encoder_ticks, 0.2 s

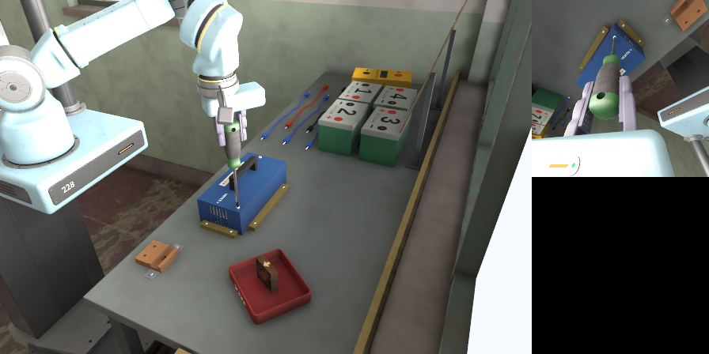R joints 126 -71 87 107 38 105 133, 541 48 227, 1 0 -100, -63 -78 0, 29. Torso joints 579. Camera 916 -495 582, -39 73 -56, 89 45 -4
3483,1239,3040,3267,2484,3241,3556,29,579

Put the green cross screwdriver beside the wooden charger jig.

3482,1239,3040,3267,2482,3240,3558,20,579
